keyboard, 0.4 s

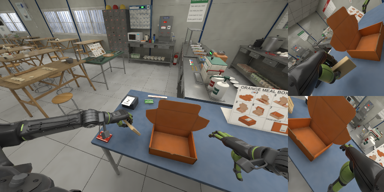R 346 468 180, 0 100 -1, -6 0 100, 96, tips 15 -36 106, 21 130 107, 4 130 108, -13 131 104, -31 125 83. L -95 484 356, 25 95 19, -76 32 -57, 10, tips 17 -35 123, 21 -60 125, 4 -59 124, -12 -58 121, -27 -57 109. Base. Camera 626, 0 61 79, 100 0 0

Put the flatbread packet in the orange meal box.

L> d39 r38 s13 e21 x10
